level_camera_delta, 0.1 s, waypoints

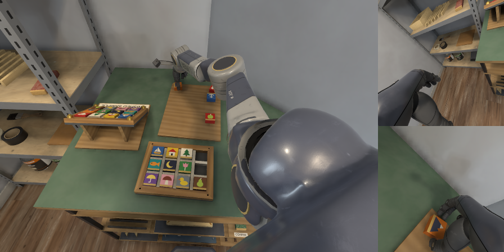R -57 552 769, 0 100 0, -12 0 99, 49, tips 15 14 125, 24 79 126, 6 78 126, -10 41 66, -21 39 60. L -481 385 -60, 0 100 0, 68 0 -73, 96, tips 15 12 123, 21 -106 124, 4 -106 125, -13 -107 122, -28 -104 102. Base. Head -43 49. Camera 589, 0 76 66, 100 0 0

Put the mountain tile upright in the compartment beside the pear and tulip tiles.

R499506500501499500496t500502500i500499500m500497500r500500500l500501499 L499500500500500500500 B499499500 E501500
